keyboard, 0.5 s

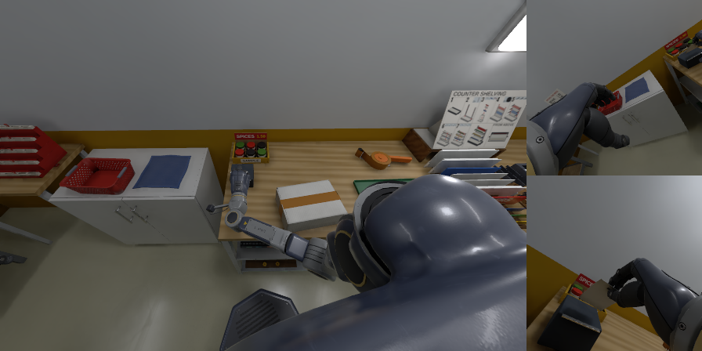R -109 603 506, 0 54 84, 0 -84 54, 0, tips 15 43 124, 23 55 125, 6 54 125, -10 43 56, -22 42 50. L -499 384 43, -6 93 37, 15 37 -92, 78, tips 15 0 124, 21 -93 125, 4 -93 125, -13 -94 122, -27 -92 108. Base. Head -29 51. Camera 782, 0 77 63, 100 0 0

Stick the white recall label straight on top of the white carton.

L> x1 B 25 -7 -10.0
